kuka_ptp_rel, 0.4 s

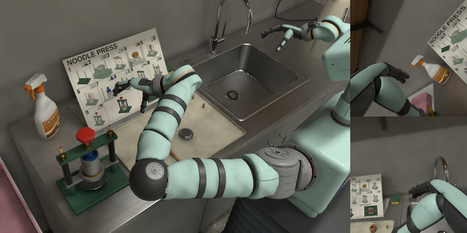R joints -15 92 36 136 -115 51 -98, 397 -273 344, 34 73 -60, 92 -40 3, 81, tips 13 -10 103, 18 89 104, 3 90 105. L joints 73 80 -51 126 85 -121 118, 488 319 324, 29 29 -91, -86 -34 -38, 80, tips 13 7 104, 18 -86 105, 3 -85 105. Torso joints 340. Base. Camera -88 760 996, 47 -53 -71, -69 -72 8

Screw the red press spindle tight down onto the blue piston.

L: PTP_REL {A1 -0.31, A2 0.08, A3 0.06, A4 0.63, A5 -0.79, A6 0.38, A7 -0.16}
